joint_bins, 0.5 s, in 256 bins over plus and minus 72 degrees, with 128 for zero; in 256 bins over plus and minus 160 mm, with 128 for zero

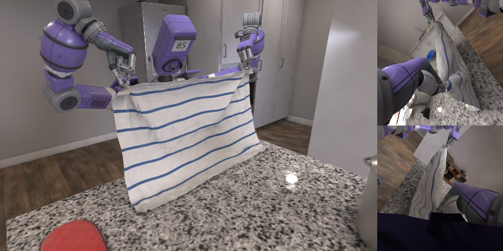R joints 145 67 -58 86 120 -110 -41, 407 -335 369, 25 -7 -97, 26 97 -1, 0, tips 15 40 125, 16 53 126, 7 45 63, -10 43 56. L joints 140 58 -51 98 117 -102 -22, 408 223 370, 26 7 -96, -26 97 0, 0, tips 15 -39 125, 16 -53 126, 6 -45 63, -10 -43 56. Torso joints 395. Camera 1047 -598 476, -74 57 -34, 62 79 -2

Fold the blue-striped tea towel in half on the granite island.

135 107 131 100 104 136 98 0 128 128 128 128 128 128 128 128 128 128 128 128 137 110 127 101 103 132 97 0 128 128 128 128 128 128 128 128 128 128 128 128 127
